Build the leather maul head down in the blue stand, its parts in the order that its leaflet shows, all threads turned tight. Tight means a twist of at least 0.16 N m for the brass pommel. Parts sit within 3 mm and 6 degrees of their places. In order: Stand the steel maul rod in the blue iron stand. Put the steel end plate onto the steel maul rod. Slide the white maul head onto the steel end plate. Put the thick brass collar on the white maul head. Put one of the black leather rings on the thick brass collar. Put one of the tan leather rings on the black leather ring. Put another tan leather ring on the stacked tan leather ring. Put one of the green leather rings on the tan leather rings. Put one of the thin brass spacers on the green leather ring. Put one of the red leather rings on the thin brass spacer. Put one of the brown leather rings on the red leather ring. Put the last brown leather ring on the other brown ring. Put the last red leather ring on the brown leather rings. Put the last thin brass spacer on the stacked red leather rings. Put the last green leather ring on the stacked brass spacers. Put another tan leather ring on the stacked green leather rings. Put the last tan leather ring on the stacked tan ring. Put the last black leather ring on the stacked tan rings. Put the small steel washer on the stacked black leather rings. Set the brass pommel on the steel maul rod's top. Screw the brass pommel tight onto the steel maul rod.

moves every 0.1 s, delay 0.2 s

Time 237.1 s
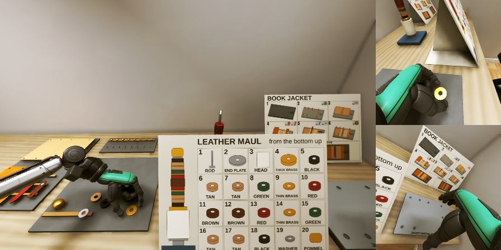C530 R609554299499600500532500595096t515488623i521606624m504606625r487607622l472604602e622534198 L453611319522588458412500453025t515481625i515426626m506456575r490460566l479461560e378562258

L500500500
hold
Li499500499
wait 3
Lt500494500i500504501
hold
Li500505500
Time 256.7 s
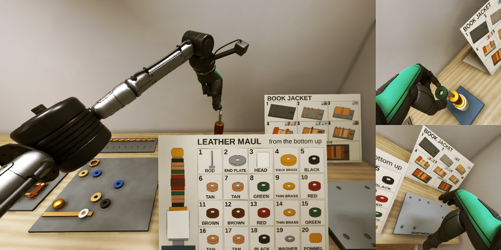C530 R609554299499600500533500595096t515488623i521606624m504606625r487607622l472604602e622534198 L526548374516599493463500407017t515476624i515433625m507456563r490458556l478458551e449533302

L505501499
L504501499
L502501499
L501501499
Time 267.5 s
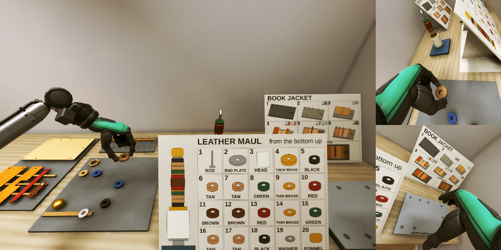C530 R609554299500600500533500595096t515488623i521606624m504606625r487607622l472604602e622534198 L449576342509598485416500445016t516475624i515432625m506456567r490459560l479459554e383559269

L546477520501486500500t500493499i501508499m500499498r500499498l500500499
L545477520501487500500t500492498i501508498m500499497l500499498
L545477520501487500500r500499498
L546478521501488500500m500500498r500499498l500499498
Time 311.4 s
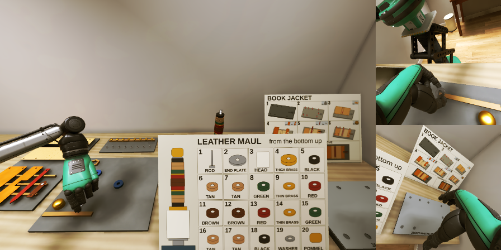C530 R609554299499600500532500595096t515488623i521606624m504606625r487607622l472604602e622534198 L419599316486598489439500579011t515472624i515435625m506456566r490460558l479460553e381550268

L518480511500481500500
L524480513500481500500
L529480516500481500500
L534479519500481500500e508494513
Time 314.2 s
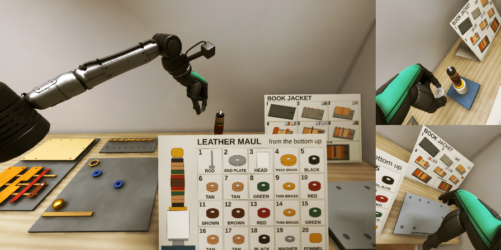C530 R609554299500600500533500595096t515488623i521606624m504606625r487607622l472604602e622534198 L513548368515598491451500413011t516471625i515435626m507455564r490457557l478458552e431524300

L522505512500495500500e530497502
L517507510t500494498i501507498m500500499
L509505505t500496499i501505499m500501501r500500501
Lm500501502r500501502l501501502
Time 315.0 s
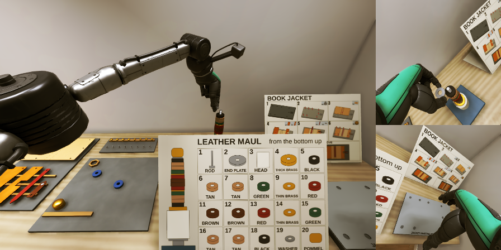C530 R609554299499600500532500595096t515488623i521606624m504606625r487607622l472604602e622534198 L524550374516598493463500407012t515472624i515435626m507456566r490458559l479459553e444523300

L504500499
L505500498
L504499499501499500500
L505499499
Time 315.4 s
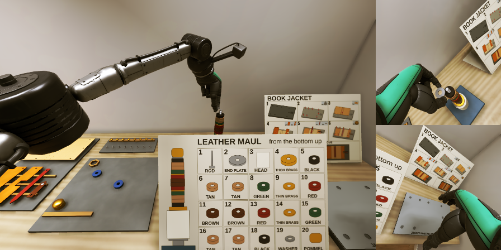C530 R609554299499600500533500595096t515488623i521606624m504606625r487607622l472604602e622534198 L525550373516598493463500407012t515472624i515435626m507456567r490459560l479460554e444523300

L505500498
L505500498
L504500498
L504500499
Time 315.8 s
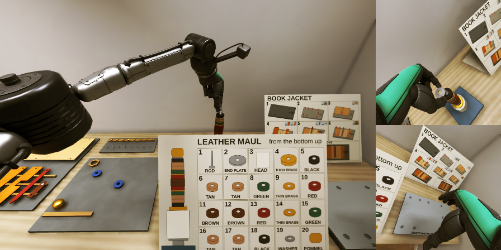C530 R609554299499600500533500595096t515488623i521606624m504606625r487607622l472604602e622534198 L527550373516599494464500407012t515472624i515435626m507456567r490459560l479460554e446522300

L504500499
hold
L501501499
L500503499
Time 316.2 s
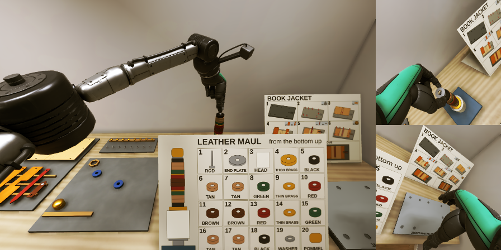C530 R609554299499600500533500595096t515488623i521606624m504606625r487607622l472604602e622534198 L529550372516599494463500407012t515472624i515435626m507456567r490459560l479460554e447522300

L499505500
L499505500
L500504500
L500502500
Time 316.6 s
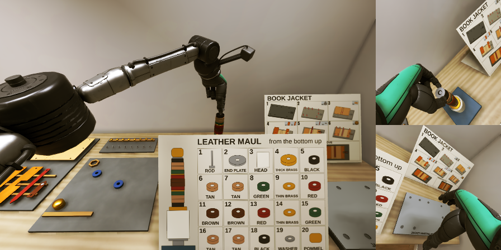C530 R609554299499600500532500595096t515488623i521606624m504606625r487607622l472604602e622534198 L529551372516599494463500407012t515472624i515435626m507456567r490459560l479460554e447523300

hold
hold
L500503500
L500505500
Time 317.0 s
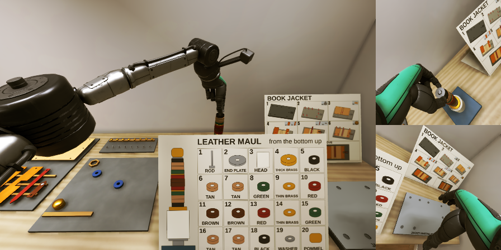C530 R609554299499600500533500595096t515488623i521606624m504606625r487607622l472604602e622534198 L529553372516599494464500407012t515472624i515435626m507456567r490459560l479460554e446524301

L500504500
hold
L500500499
hold
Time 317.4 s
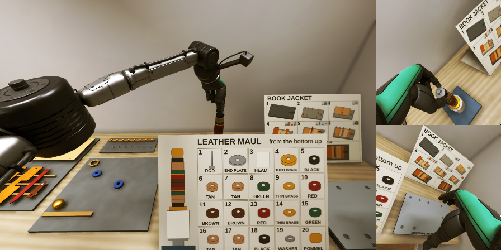C530 R609554299499600500532500595096t515488623i521606624m504606625r487607622l472604602e622534198 L529554372516599494463500407012t515472624i515435626m507456567r490459560l479460554e446524301

hold
Lt501496499i500504499m500500501r500500501
L500499500t500499500i500501500m500500501r500500501
Lt500501500i500499500m500500499r500500499
Lt500501500i500499500m500500499r500500499
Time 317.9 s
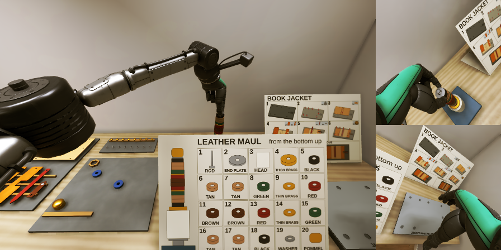C530 R609554299499600500532500595096t515488623i521606624m504606625r487607622l472604602e622534198 L529554372516599494464500407012t516472624i515435626m507456568r490459560l479460554e446524301

Lt500502500i500498500
Lt500503500i500498500
Lt500505500i500495500m500500501r500500501l500500501
Lt500503500m500500502r500500502l500500502
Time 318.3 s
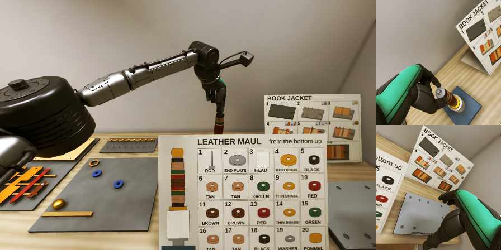C530 R609554299499600500533500595096t515488623i521606624m504606625r487607622l472604602e622534198 L529554372516599494464500407015t515474625i515433626m507456567r490459560l479460554e446524301

Lr499500503l500500503
Lm500500505r499500503
Lm500500505r500500502l500500502
Li500501500r500500502
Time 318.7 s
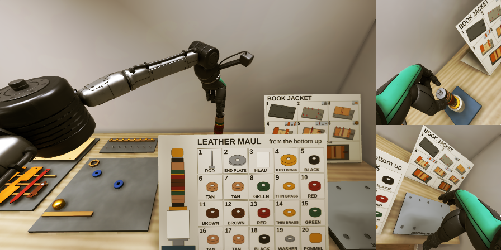C530 R609554299499600500533500595096t515488623i521606624m504606625r487607622l472604602e622534198 L529554372516599494463500407021t515478625i515428626m507456569r490459562l478460557e446524301

L498499501r500500502l500500501
L490496504m499500501
L479494508r500501501l500501501
L469491511500501500500r500501501
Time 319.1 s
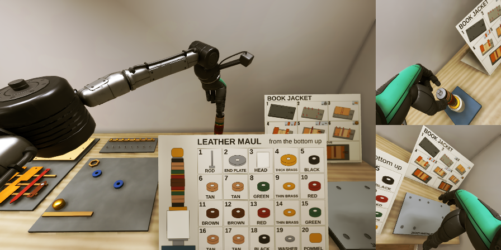C530 R609554299499600500532500595096t515488623i521606624m504606625r487607622l472604602e622534198 L529554373516599494463500407021t515478625i515429626m507456573r490459565l478460558e445524301

L463489514
L462488515l501500501
L467490513e486496498
L480494507
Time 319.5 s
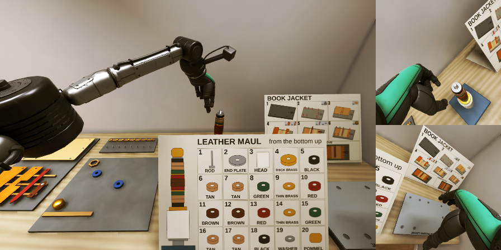C530 R609554299499600500532500595096t515488623i521606624m504606625r487607622l472604602e622534198 L515550378516599494463501407020t515478625i515429626m506456574r490460566l478461559e438524301

hold
hold
hold
L500500500
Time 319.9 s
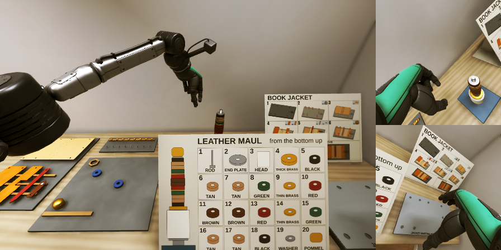C530 R609553299500600500532500595096t515488623i521606624m504606625r487607622l472604602e622534198 L508547380516599494463501407020t515478625i515429626m506456574r490460566l479461560e436523300

hold
Lt500501500i500498500m500500501
Lt500508501i501490501m500499509
Lt499520501i503479501m499486535
Lt500527500i505475500m498464547
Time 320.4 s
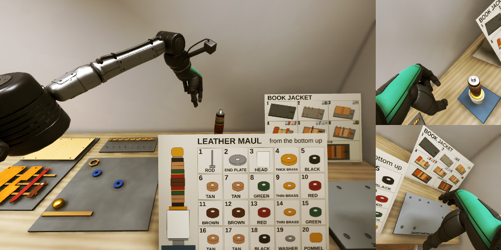C530 R609553299499600500532500595096t515488623i521606624m504606625r487607622l472604602e622534198 L508548380516599494463500407024t515480625i516425626m506456577r490460566l479461560e436523300

Lt500526497i505480498m499443537
Li505486497m502457515
Lm502473502
Lm502489500
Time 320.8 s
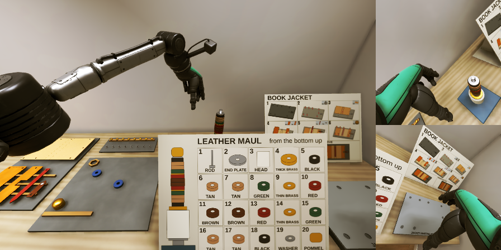C530 R609554299499600500532500595096t515488623i521606624m504606625r487607622l472604602e622534198 L508548380516599494463500407088t515508624i521400626m504411626r490460566l479461560e436523300

hold
Lm500498500
hold
L492502500500497500500t500489501i501506501m500505499
L479506499499492501500t500483502i501511502m500511500
